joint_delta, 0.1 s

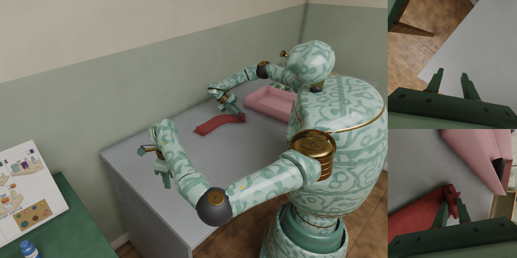R joints 103 44 -116 68 -129 140 -138, 461 -406 35, -67 -18 -72, -70 -19 69, 22. L joints 94 53 -71 97 132 -128 92, 536 305 139, -1 0 -100, 7 -100 0, 42. Torso joints 226. Base. Camera 181 856 789, 34 -76 -56, -92 -38 -5

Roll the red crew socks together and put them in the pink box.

R505520540521501470537500 B500500500
